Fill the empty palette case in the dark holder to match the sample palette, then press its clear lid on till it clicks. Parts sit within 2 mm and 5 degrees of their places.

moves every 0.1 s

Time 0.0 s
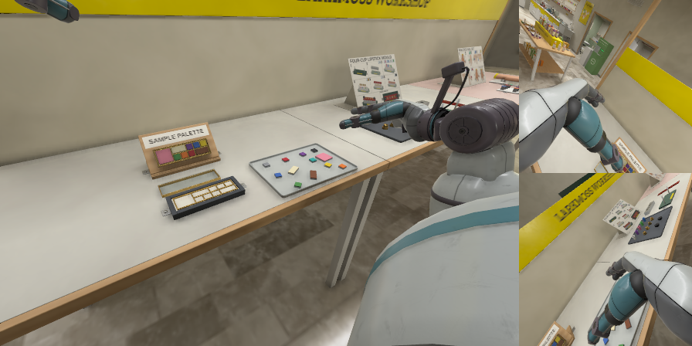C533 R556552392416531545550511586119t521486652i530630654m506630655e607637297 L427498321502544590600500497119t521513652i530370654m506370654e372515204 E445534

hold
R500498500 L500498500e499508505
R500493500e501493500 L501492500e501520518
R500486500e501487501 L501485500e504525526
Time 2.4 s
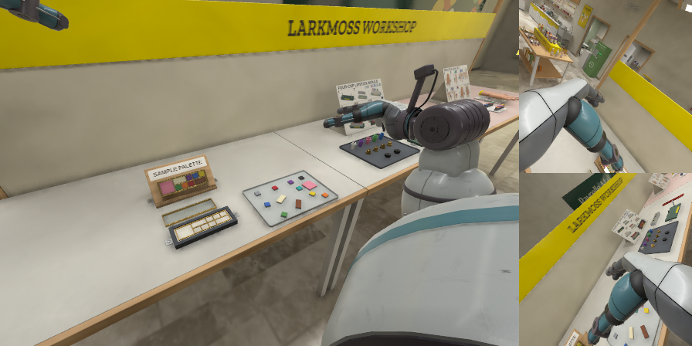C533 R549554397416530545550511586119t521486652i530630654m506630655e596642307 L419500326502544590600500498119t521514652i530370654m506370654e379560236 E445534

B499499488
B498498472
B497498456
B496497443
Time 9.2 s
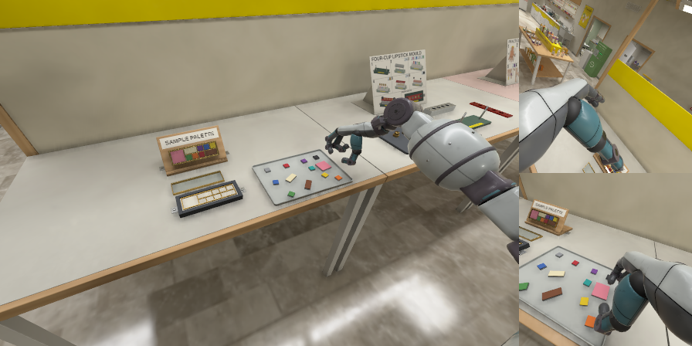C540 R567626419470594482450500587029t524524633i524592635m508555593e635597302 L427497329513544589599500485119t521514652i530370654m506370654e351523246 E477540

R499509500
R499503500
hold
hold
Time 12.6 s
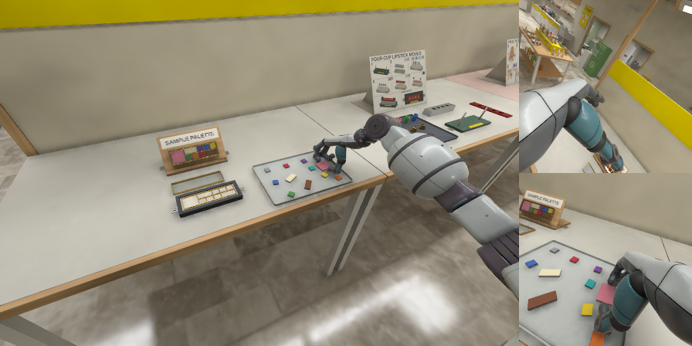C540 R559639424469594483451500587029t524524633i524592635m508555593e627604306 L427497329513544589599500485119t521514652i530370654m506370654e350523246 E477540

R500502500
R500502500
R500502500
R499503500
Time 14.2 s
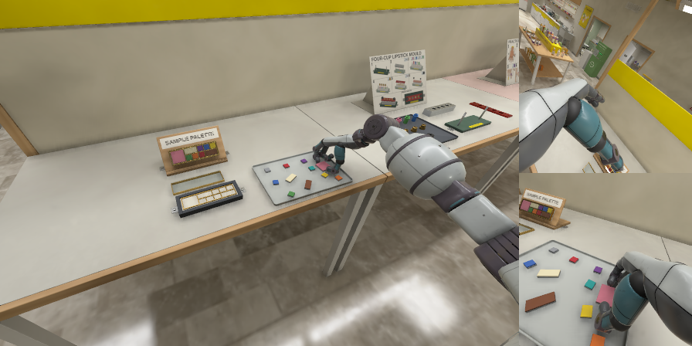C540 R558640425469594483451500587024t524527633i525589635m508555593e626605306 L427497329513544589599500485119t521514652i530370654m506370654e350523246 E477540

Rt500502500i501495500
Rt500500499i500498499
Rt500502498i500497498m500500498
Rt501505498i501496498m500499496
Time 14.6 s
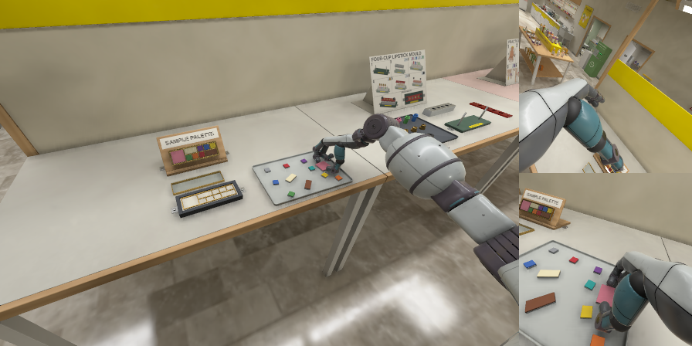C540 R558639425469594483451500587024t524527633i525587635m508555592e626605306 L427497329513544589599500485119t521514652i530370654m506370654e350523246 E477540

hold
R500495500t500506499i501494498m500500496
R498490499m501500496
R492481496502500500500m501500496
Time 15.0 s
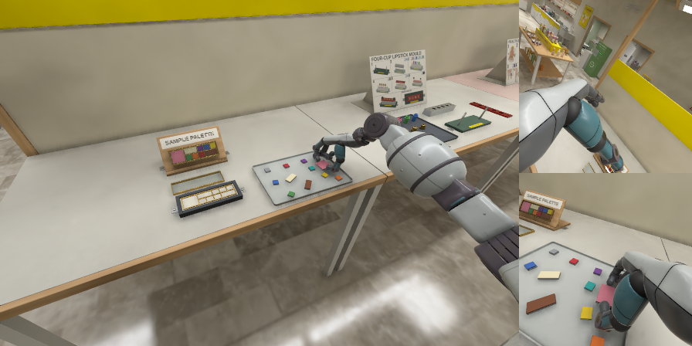C540 R558638425469594483451499587023t524528634i525588635m508554587e626604306 L427497329513544589599500485119t521514652i530370654m506370654e350523246 E477540

R482476492504500500500m500500496
R467478485507501500500
R453485479510501501500m500500496
R444492475510501501500
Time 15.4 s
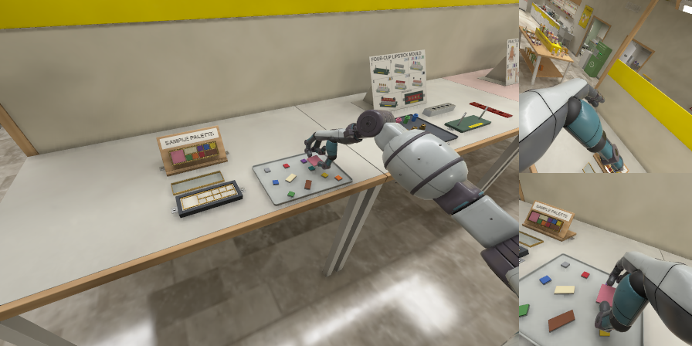C540 R545629419469595493452491587023t524528634i525588635m509554582e628605304 L427497329513544589599500485119t521514652i530370654m506370654e350523246 E477540

R441496475508501502500m500501497
R439499475504501503500
R439501475501501503500
R440500476500501503500
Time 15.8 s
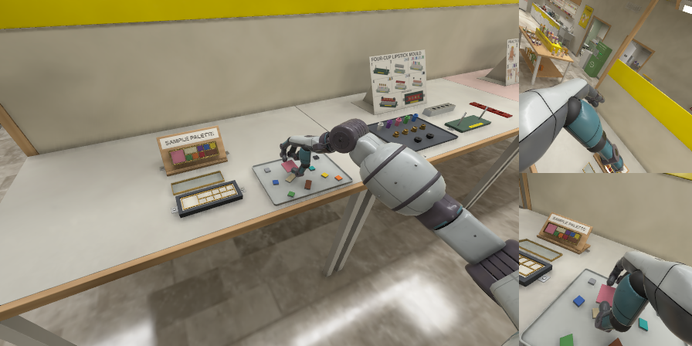C540 R519628408466594500454483587023t524528634i525588635m509555580e622613302 L427497329513544589599500485119t521514652i530370654m506370654e350523246 E477540

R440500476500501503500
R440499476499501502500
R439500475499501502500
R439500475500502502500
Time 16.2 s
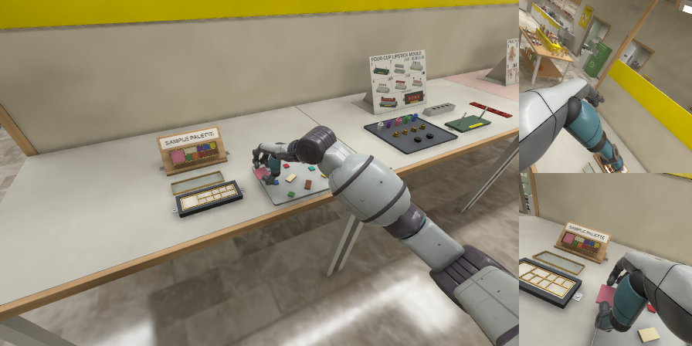C540 R494628398463593500456483588023t524528634i525588635m509555580e608623305 L427497329513544589599500485119t521514652i530370654m506370654e350523246 E477540

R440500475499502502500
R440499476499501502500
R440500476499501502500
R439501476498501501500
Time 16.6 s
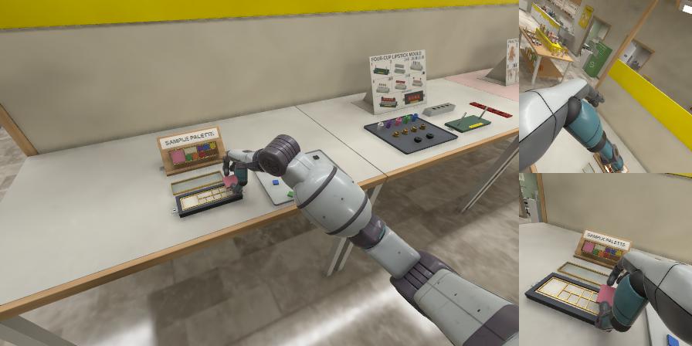C540 R468628387461592499459483590023t524528634i525588635m509555580e589631307 L427497329513544589599500485119t521514652i530370654m506370654e350523246 E477540

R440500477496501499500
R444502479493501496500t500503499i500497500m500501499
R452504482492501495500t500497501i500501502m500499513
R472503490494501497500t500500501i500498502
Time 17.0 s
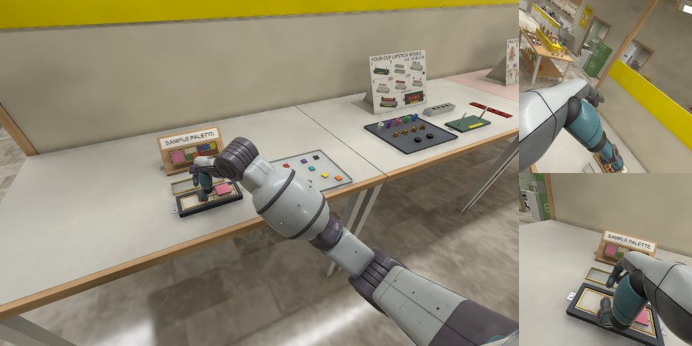C540 R445630378464593492460493591014t524534632i526581634m509555582e567634311 L427497329513544589599500485119t521514652i530370654m506370654e351523246 E477540

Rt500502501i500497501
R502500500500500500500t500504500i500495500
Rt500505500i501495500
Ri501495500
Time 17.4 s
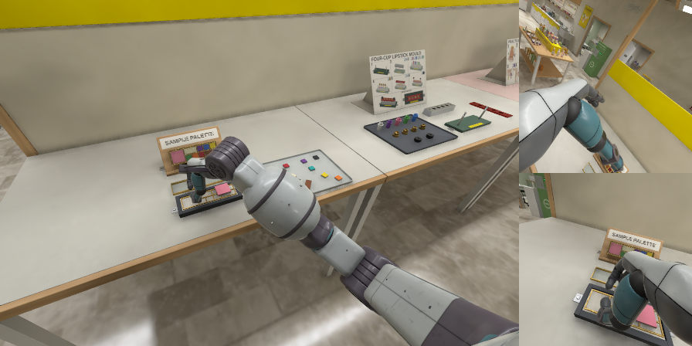C540 R443630377465593490460495592009t524536633i526577635m509554592e563634311 L427497329513544589599500485119t521514652i530370654m506370654e350523246 E477540

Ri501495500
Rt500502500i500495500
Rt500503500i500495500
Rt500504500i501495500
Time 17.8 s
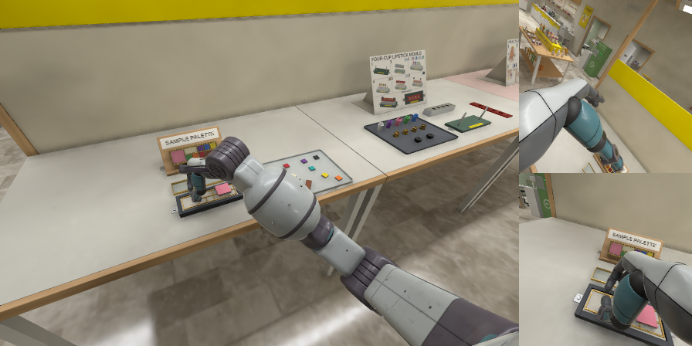C540 R443630377465593490460495592002t524540633i527571635m509554592e564634311 L427497329513544589599500485119t521514652i530370654m506370654e351523246 E477540

Rt500504500i501495500
Rt500505500i501496500
Rt500501500i499506500
R501497500t500496500i498511500
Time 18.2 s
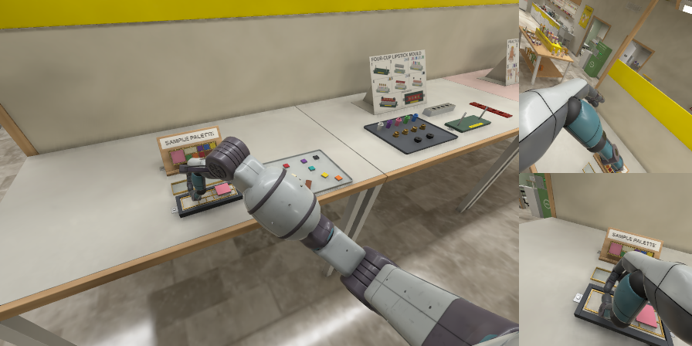C540 R443630377465593490460495592000t524545633i528567635m509554592e564634311 L427497329513544589599500485119t521514652i530370654m506370654e350523246 E477540

R503493501t500492500i498513500
R511492504503500502500t500489500i499511500
R521494507505500503500t500489501i499511500
R533498511503499501500t500489501i499511500
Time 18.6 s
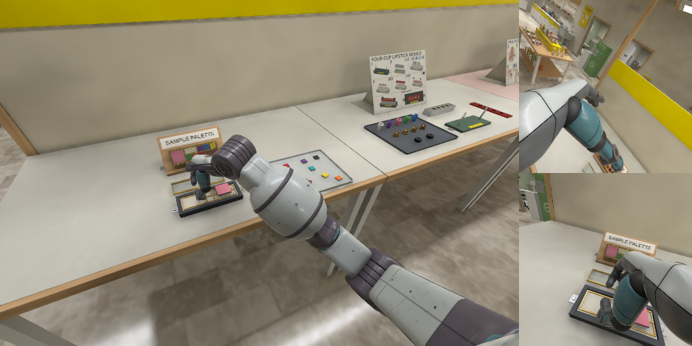C540 R448627378463593494460491591015t524533634i526584635m509554592e569634310 L427497329513544589599500485119t521514652i530370654m506370654e351523246 E477540

R539498513500499499500t500491500i499509500
R540501515497500497500t500494499i499505500
R535503514495500496500
R525507510495499496500
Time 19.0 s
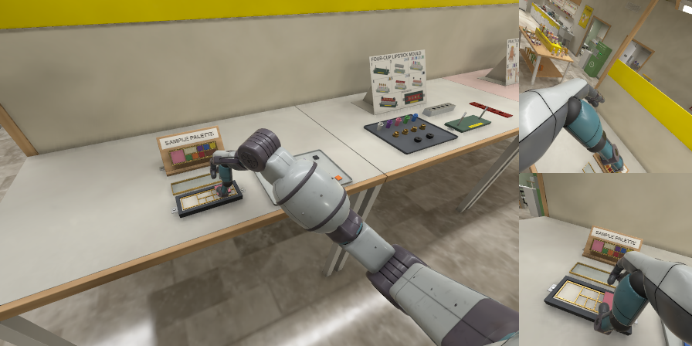C540 R463627384466594491459494591029t524524633i525592635m509554592e580631311 L427497329513544589599500485119t521514652i530370654m506370654e350523246 E477540

R514511506495499496500
R506509503
R501504501
hold
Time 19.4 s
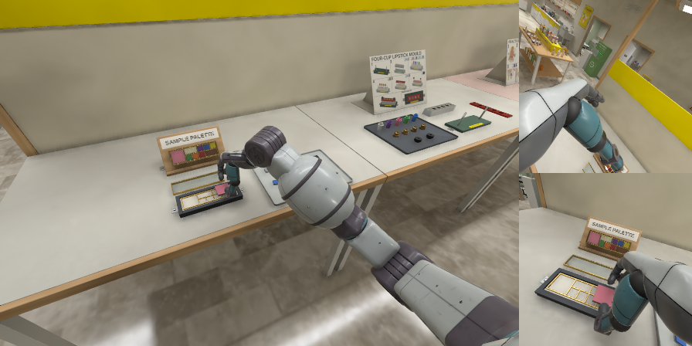C540 R467631386470594486459500591029t524524633i525592635m509554592e582630312 L427497329513544589599500485119t521514652i530370654m506370654e350523246 E477540

hold
hold
R497506501
R494511502
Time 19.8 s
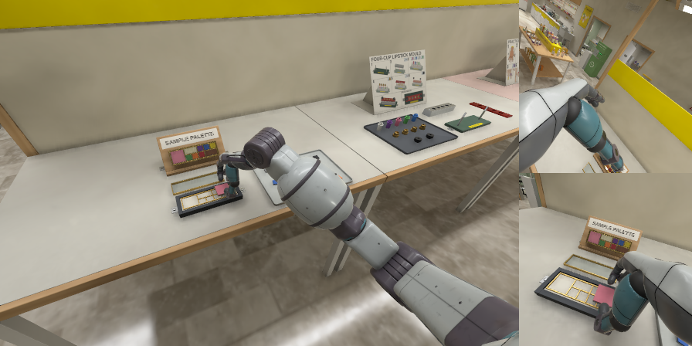C540 R466632386470594486459500591029t524524633i525592635m509554592e581630312 L427497329513544589599500485119t521514652i530370654m506370654e350523246 E477540

R494511502
R496508501
hold
hold
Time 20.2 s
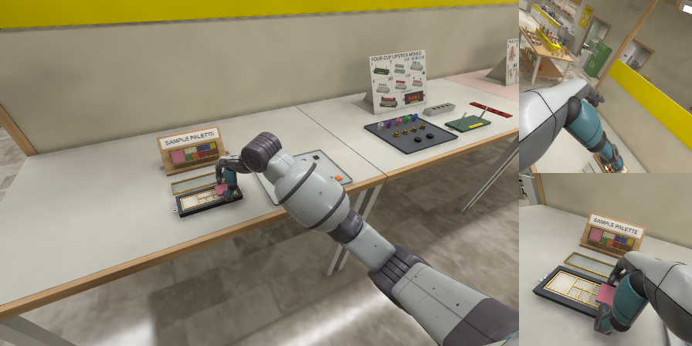C540 R465635386470594486459500591029t524524633i525592635m509554592e580631311 L427497329513544589599500485119t521514652i530370654m506370654e350523246 E477540

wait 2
R499501501t500501500i500499500
R499502501t500505500i501496500
Ri501495500
Rt500505500i501495500
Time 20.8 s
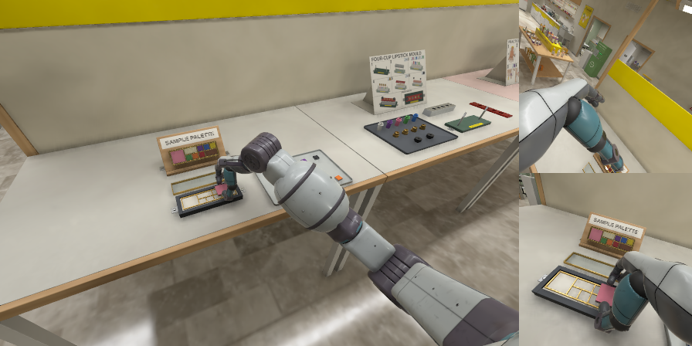C540 R465636386470594487459500591024t524528633i525589635m509554592e580631311 L427497329513544589599500485119t521514652i530370654m506370654e350523246 E477540

Ri500495500
Rt500499499i500498499
Rt500502499i500496498m500500498
Rt501505498i501495497m500499496
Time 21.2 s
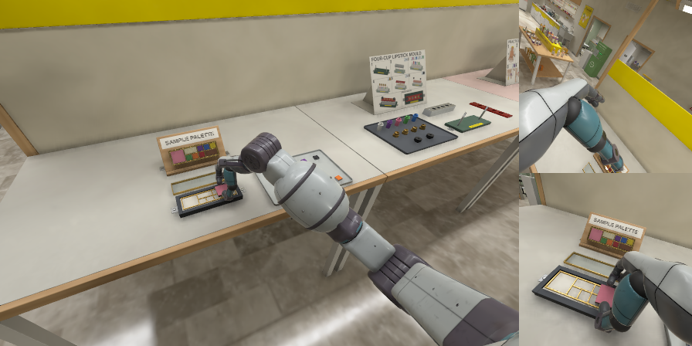C540 R465636386470594487459500591023t524527633i525587635m509554591e580631311 L427497329513544589599500485119t521514652i530370654m506370654e350523246 E477540

Ri501495498
R500496500t500506498i501494498m500500496
R500491500m500500496
R498482499m500500496
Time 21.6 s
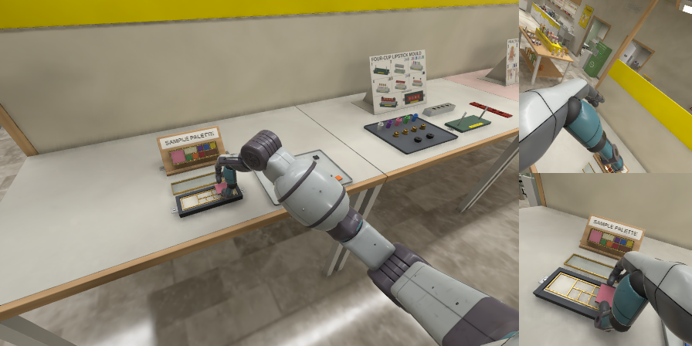C540 R465633386470594487459500591023t525528633i525588635m509554586e580631311 L427497329513544589599500485119t521514652i530370654m506370654e350523246 E477540

R495477497501500501500m500500496
R483477491504500503500
R469483484506500504500m500500496e484504500
R459491478
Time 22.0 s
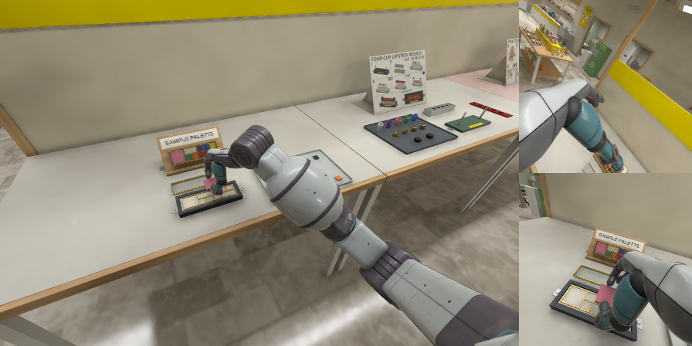C540 R455625382466594492459493591023t525528633i525588635m509554581e575631313 L427497329513544589599500485119t521514652i530370654m506370654e350523246 E477540

R456498477
R460508480497501498500m500502498
R468515486495501497500
R482518493496500497500
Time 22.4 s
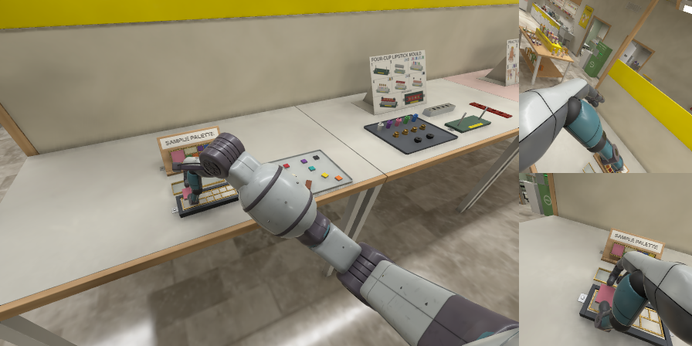C540 R440629374468594488459498591024t525528633i525588635m509556579e562633313 L427498329513544589599500485119t521514652i530370654m506370654e351523246 E477540

R493519497497500498500
R500513499
R500506499
R500501500
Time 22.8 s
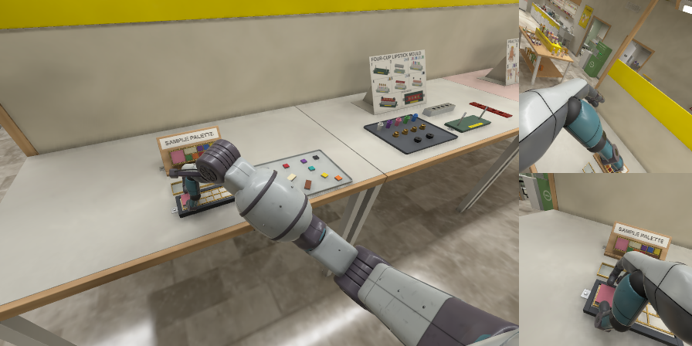C540 R440633373470594486460500591024t525528633i525588635m509556579e560634311 L427497329513544589599500485119t521514652i530370654m506370654e350523246 E477540

hold
hold
hold
hold
R500502501
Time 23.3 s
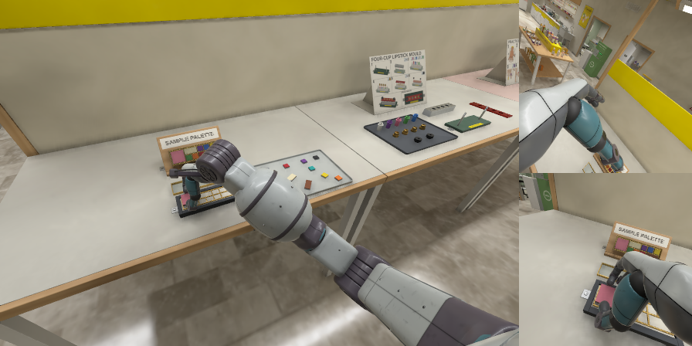C540 R440633373470594486460500591024t525528633i525588635m509556579e560634311 L427497329513544589599500485119t521514652i530370654m506370654e350523246 E477540

R500505501
R500505501
R500503501
R500503500
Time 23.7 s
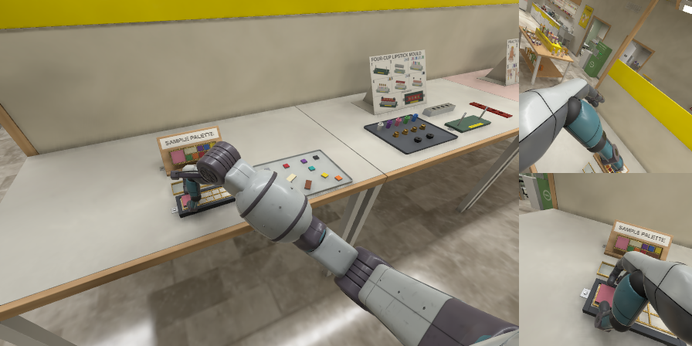C540 R440635374470594486460500591024t525528633i525588635m509556579e560635311 L427497329513544589599500485119t521514652i530370654m506370654e350523246 E477540

R500503500
R500503500
R500502500
R500503500
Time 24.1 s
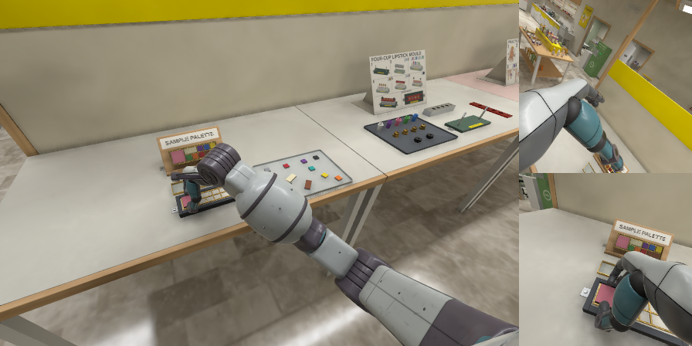C540 R440636374470594487460500591024t525528633i525588635m509556579e560635311 L427497329513544589599500485119t521514652i530370654m506370654e350523246 E477540

R500503500
hold
hold
R500500500
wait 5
Rt500503499i501497499
R500499500t500500499i500499500
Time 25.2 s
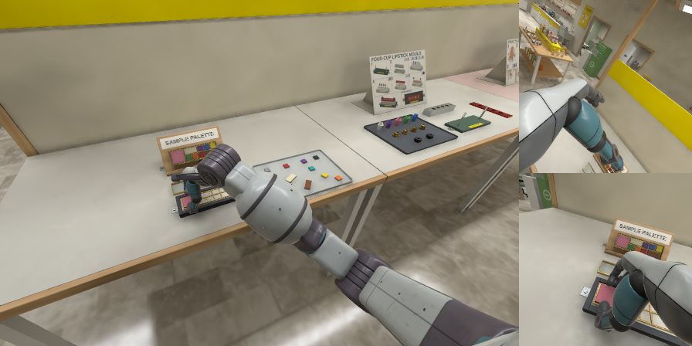C540 R440637374470594486460500591024t525528633i525588635m509556579e561635310 L427497329513544589599500485119t521514652i530370654m506370654e350523246 E477540

Rt500499500i500501500
R500499500
R500495500t500498501i500502500
R502490500501499500500t500497500i499503500m500499506
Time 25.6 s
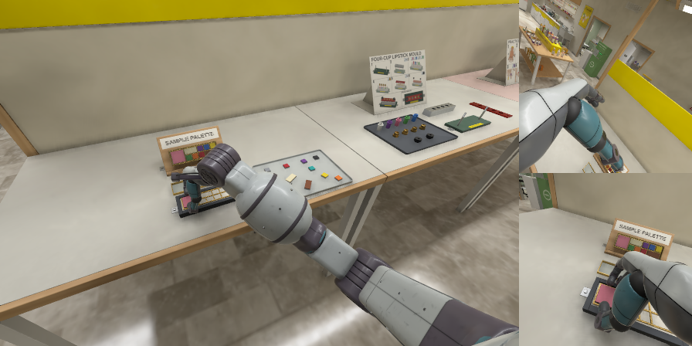C540 R440636374470594486460500591025t525527633i525589635m509556579e560635311 L427497329513544589599500485119t521514652i530370654m506370654e350523246 E477540

R508483503502499501500t500498500m500498509
R517478506503498503500m500498509
R533481511507496505500m500500507
R547488515510494506500m500501505
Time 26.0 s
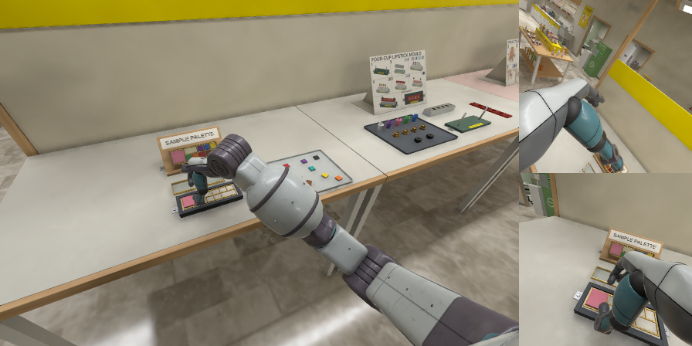C540 R447628377467594491457493590027t524525633i524591635m509554589e568633311 L427498329513544589599500485119t521514652i530370654m506370654e351523246 E477540

R556495519509492504500
R558498521506491502500m500500502
R558500521503490499500
R558502521502490498500
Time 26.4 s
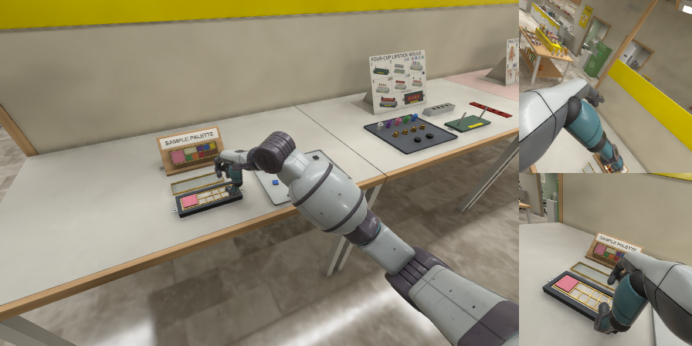C540 R470627385465594496446483582028t524525633i524591635m509554593e592628309 L427497329513544589599500485119t521514652i530370654m506370654e350523246 E477540

R557500522501490497500
R558501522500490497500
R558500522500490497500
R557501522500490497500
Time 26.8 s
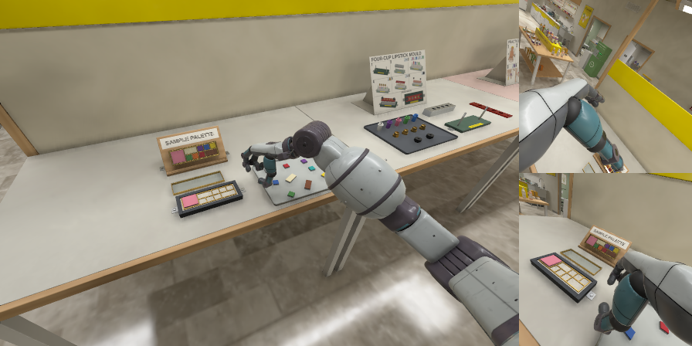C540 R495627394470595494434484573028t524525633i524591635m509554593e610618309 L427497329513544589599500485119t521514652i530370654m506370654e350523246 E477540

R557500522499491496500
R556502522496492496500
R551506521492493496500
R543511519488494496500
